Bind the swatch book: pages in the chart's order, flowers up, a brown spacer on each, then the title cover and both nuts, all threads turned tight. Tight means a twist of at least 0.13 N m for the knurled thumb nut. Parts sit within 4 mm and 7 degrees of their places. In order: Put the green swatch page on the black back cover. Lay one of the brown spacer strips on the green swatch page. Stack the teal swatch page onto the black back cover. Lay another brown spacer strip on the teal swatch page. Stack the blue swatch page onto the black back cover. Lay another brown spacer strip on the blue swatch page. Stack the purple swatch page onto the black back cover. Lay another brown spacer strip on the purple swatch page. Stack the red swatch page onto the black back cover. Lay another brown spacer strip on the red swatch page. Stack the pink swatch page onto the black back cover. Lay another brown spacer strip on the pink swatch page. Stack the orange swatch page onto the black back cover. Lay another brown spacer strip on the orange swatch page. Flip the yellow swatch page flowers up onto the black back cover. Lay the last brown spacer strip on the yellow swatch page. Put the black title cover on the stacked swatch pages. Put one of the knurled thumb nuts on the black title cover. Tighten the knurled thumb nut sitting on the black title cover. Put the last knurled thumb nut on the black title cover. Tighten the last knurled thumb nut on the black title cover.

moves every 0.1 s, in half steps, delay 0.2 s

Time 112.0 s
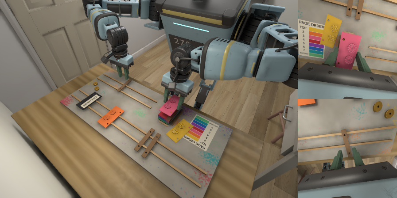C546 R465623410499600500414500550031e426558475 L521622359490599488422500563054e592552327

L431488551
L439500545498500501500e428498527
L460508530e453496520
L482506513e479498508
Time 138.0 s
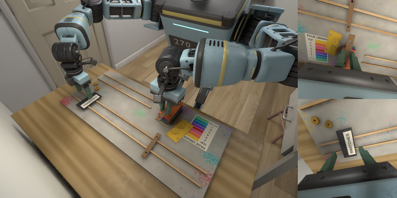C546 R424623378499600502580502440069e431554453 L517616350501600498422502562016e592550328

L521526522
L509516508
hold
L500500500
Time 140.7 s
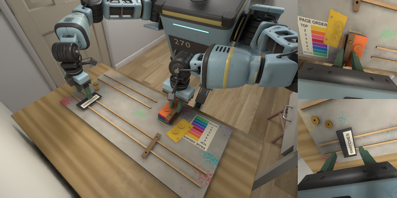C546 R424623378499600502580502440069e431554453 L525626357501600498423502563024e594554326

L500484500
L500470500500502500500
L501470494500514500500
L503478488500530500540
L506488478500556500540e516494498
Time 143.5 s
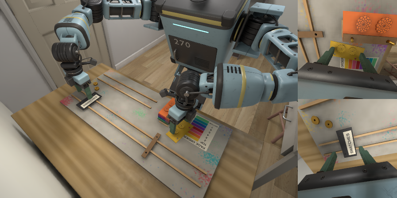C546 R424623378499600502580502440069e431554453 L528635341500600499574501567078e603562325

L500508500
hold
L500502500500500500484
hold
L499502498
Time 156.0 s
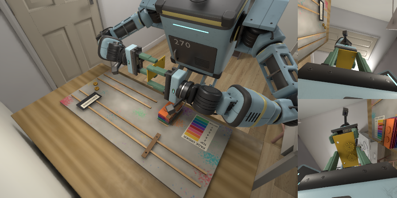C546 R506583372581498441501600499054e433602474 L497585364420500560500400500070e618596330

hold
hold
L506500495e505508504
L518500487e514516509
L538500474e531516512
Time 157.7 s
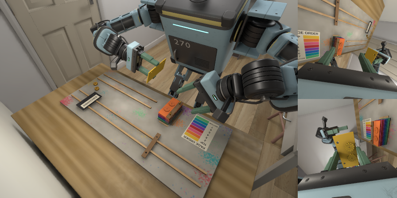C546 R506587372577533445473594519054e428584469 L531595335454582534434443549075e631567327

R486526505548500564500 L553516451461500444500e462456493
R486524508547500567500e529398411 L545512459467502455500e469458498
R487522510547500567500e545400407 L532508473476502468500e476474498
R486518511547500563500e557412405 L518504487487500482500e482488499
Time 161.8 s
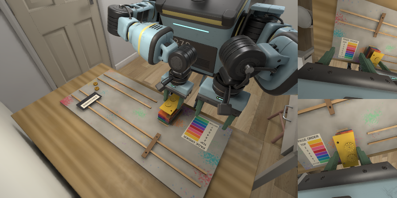C546 R523619359495600503421494561054e470554410 L545599322500600500420500560075e622557326

R500512500
R500510500
R498510501
R498510501
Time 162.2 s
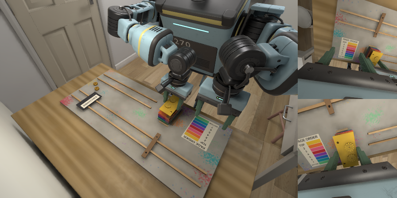C546 R523621359495600503421494561054e470555410 L545599322500600500420500560075e622557326

R500512500
R500512500
R500500500
hold
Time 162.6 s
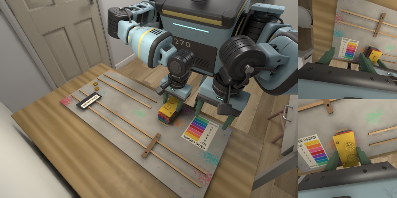C546 R523623359495600503421494561054e470556410 L545599322500600500420500560075e622557326

hold
hold
hold
hold
hold
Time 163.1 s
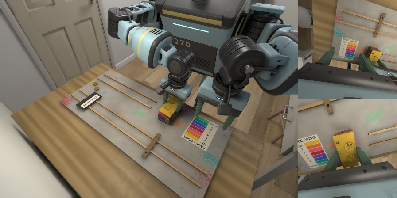C546 R522623359495600503421494561054e470556410 L545599322500600500420500560075e622557326

R499502498496500495500
R496504498494500492500
R500502500502500503500
R507498502512500513500
R506500501507500510500
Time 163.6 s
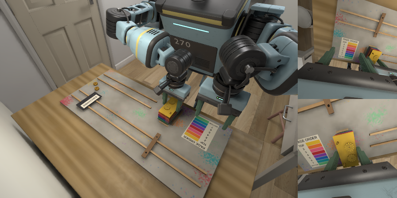C546 R522623359496600502421496561054e469557410 L545599322500600500420500560075e622557326

R499502498498500497500
R496502501495500494500
R496502501
R500502500
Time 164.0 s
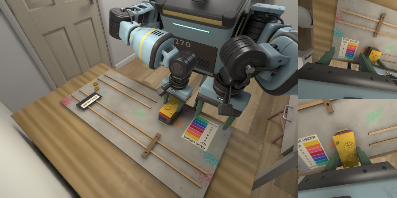C546 R523623359494600504421493560054e471557409 L545599322500600500420500560075e622557326

hold
hold
hold
R500504500
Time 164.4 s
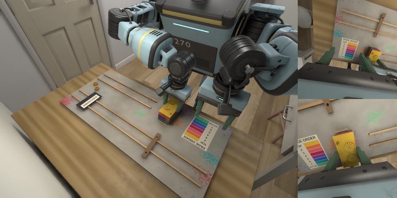C546 R522624359495600504421493560054e470557410 L545599322500600500420500560075e622557326

R500508500500500500511
hold
hold
hold
hold
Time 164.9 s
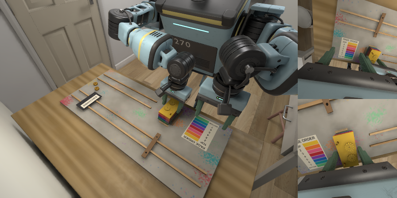C546 R522625359495600504421493560065e470558410 L545599322500600500420500560075e622557326

hold
R503504500496500495513
R506510501493500490500
R504516499494500492500
R502522499
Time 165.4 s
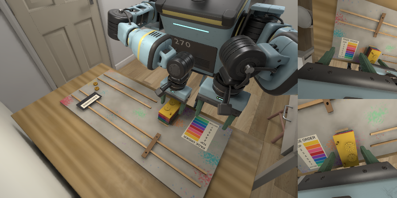C546 R523626359498600501420498561078e468559410 L545599322500600500420500560075e622557326

R500532500
R500542500
R500538500
R500526500
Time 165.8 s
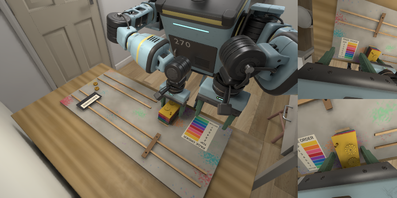C546 R523632359500600500420500561078e468563410 L545599322500600500420500560075e622557326

R500512500
R500504500
hold
hold
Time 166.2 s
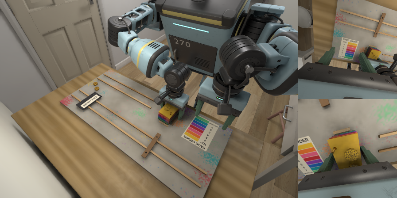C546 R523636359500600500420500561078e468565410 L545599322500600500420500560075e622557326

hold
R503500498
R506500495
R508500494
R506500495
R505500496
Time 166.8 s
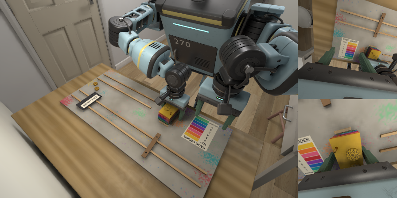C546 R524636358500600500420500561078e469565410 L545599322500600500420500560075e622557326

R505500496
R505500496
R505500496
hold
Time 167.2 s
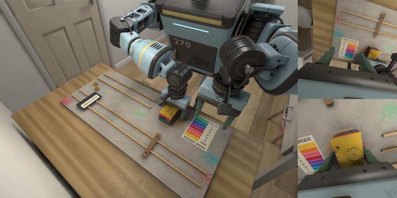C546 R525636357500600500420499561078e470565409 L545599322500600500420500560075e622557326

R502500499
R502500499
hold
hold
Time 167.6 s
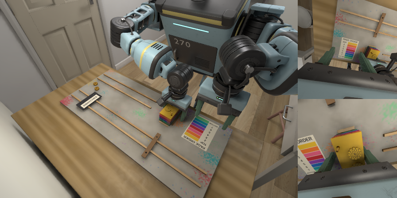C546 R526636357500600500420499561079e471565409 L545599322500600500420500560075e622557326

R492496506
R482490513
R486478511
R495466504
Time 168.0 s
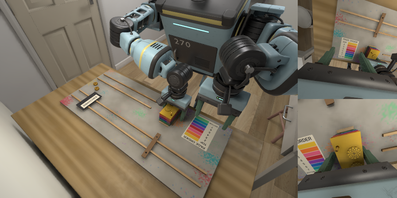C546 R524635358500600500420500561078e469564410 L545599322500600500420500560075e622557326

R500444500
R498426501
R488428507
R473446518e472460523
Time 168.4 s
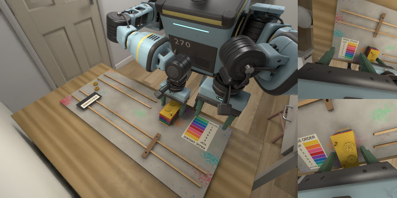C546 R524626359500600500420500561078e467560411 L545599322500600500420500560075e622557326

R454472532e454474535
R441490541
R448504537
R465506524
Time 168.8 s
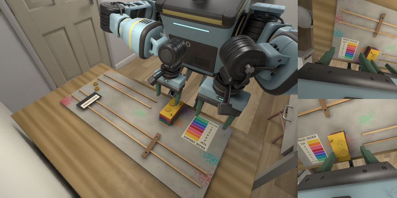C546 R514616365500600500420500560078e458553418 L545599322500600500420500560075e622557326

R486508511
hold
hold
R500500500
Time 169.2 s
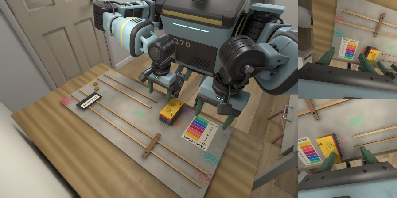C546 R510617368500600500420500560078e454553421 L545599322500600500420500560075e622557326

hold
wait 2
R496486501500504500500 L493484500
R488472501500510500491 L483472500500500500460
R470472503500530500500 L453484500500498500460
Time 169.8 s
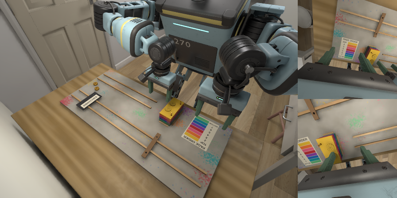C546 R510616368499600500421499561078e454553421 L544598322500600500420500560075e621556326

R448482507500554500500 L421514501500496500460
R423492510500578500500 L390554503500494500500
R406498511500596500500e457488549 L372588503500494500461
R400500513501606502500e458488554 L370606502500494500500
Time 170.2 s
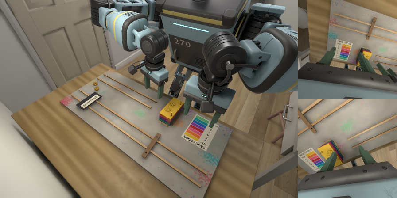C546 R499612370500600500450499586069e448550427 L529600322500600500418500558056e606557325

R398500514501608502500e462490553 L381606501498494501500e382542523
R398500514501608502500e467492550 L414584502
R397500512500608503500 L446552501
R400502513500608503500 L474526499
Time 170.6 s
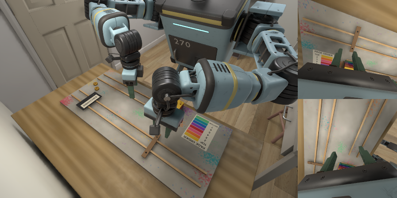C546 R479612372500600501517499598069e442548436 L506620323501600501416500555032e586564328

R400498513500608503500
R398500514500608503500e482496536
R398502514500606503500e485496534
R397502512500606503500e489496526
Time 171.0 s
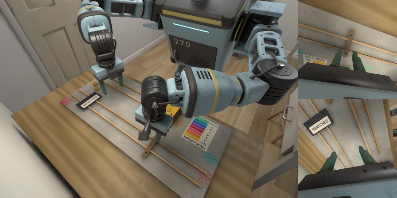C546 R457612374500600502584499554069e436548446 L501624323500600500416500555032e579567330

R400510513501606504500
R408528511501600504500
R418552511500586503500
R439554508500562503500
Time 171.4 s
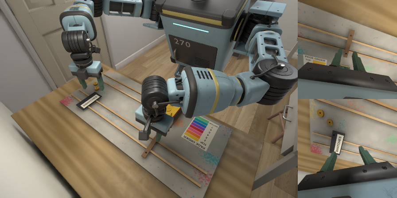C546 R435613377499600502598501478069e433548452 L501624323500600500416500555032e579567330

R464540505500538503500
R486520501500518503500
R496506501
hold
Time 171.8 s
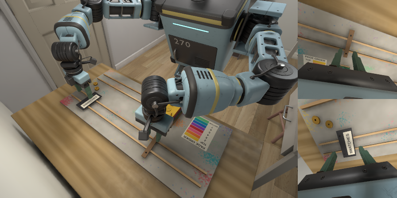C546 R424623378499600502580502440069e432553453 L501624323500600500416500555032e579567330

hold
L494512495502500499500
L490524490502502499500
L491542492
L495554496
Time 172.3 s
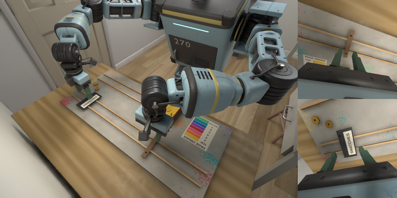C546 R423623378499600502580502440069e432554453 L501625322500600500416500555032e578568331

L500546500
L500530500
L500516500
L500510500
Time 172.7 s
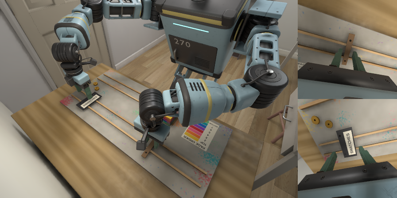C546 R423623378499600502580502440069e432554453 L499635322500600501417500556032e576574332

hold
hold
L500498500500502500479
hold
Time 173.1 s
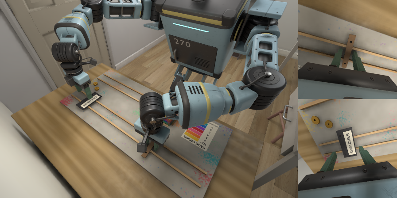C546 R423623378499600502580502440069e432554453 L499637321500600501417500556032e576574332

hold
hold
hold
hold
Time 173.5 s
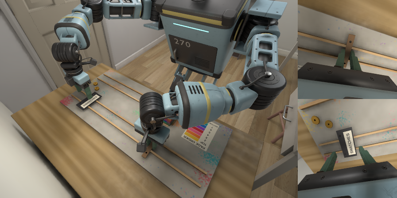C546 R423623378499600502580502440069e432554453 L499637321500600501417500556016e576574332

L502488503
L507470510
L519444526e520466487
L533424545500502500500e537456482
L549422569500504500500e553458481
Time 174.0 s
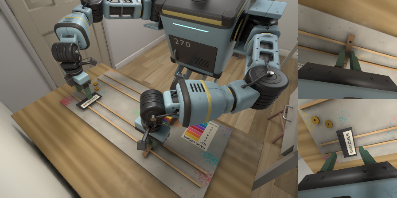C546 R423623378499600502580502440069e432554453 L501633323500600501417500556016e579571330

L562434586500506500500e558468481
L569460593500506500500e556480485
L568482591502506499500
L561498582502506499500
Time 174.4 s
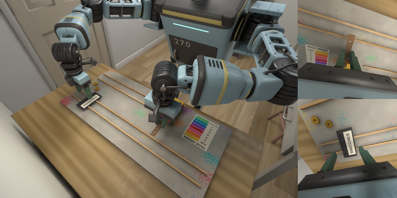C546 R423623378499600502580502440069e432554453 L512617338499600499419500559016e591563327

L550510567
L532520543500502500500
R500500500 L517524522
L507516510
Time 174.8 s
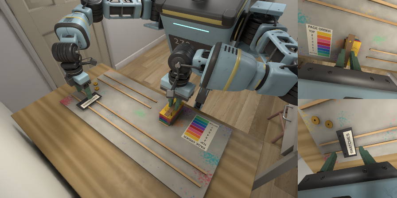C546 R424623378499600502580502440069e432554453 L524617354499600499421500562016e597565325

hold
hold
hold
L500502500
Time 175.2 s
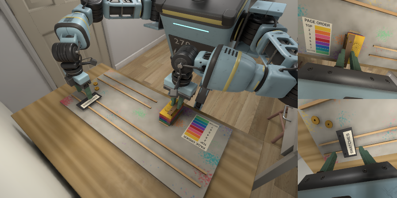C546 R424623378499600502580502440069e432554453 L525620356499600499421500562016e597566325

L503504500
L503506500
L501506502
L500506500
L500508500
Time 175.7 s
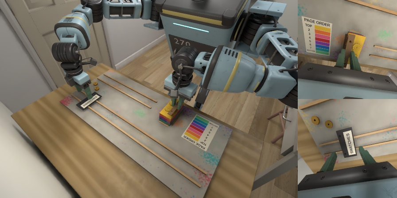C546 R424623378499600502580502440069e432554453 L526621356499600499421500562016e598566325

L500508500
L500508500
L500508500
L500510500
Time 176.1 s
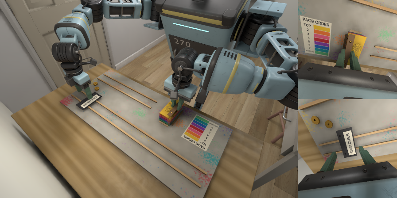C546 R424623378499600502580502440069e432554453 L526623356499600499421499562016e598567325

L500508500
hold
hold
hold
